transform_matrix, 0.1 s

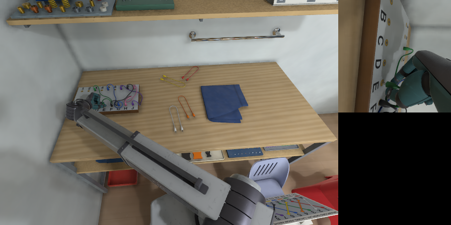R 653 501 887, 39 -61 -69, 81 58 -4, 0, tips 17 40 123, 16 63 122, 7 33 75, -8 29 69, -17 31 61. Base. Head -5 53. Camera 27 167 1606, 60 -5 -80, -8 -100 0
matrix: -0.427 0.814 0.393 0.653 0.545 0.579 -0.607 0.501 -0.722 -0.045 -0.691 0.887; gripper: 0.000; thumb: 0.017 0.040 0.123; index: 0.016 0.063 0.122; middle: 0.007 0.033 0.075; ring: -0.008 0.029 0.069; little: -0.017 0.031 0.061
base: 0.000 0.000 0.000
head: -0.081 0.929

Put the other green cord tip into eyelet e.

matrix: -0.427 0.814 0.393 0.654 0.545 0.579 -0.607 0.501 -0.721 -0.045 -0.691 0.886; thumb: 0.017 0.048 0.120; index: 0.016 0.057 0.121; middle: 0.007 0.033 0.077; ring: -0.008 0.029 0.067
